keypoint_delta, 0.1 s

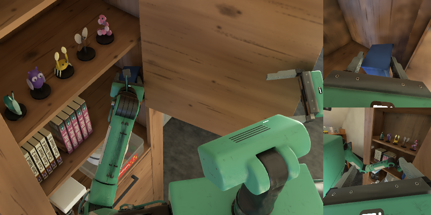R 285 770 631, -99 10 -5, -8 -31 95, 110. L -132 1060 967, -5 35 93, 97 22 -3, 68. Camera 1178, -1 79 62, 100 1 0

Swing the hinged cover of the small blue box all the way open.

R500500500500501500500500500 L501505500501498502499502500
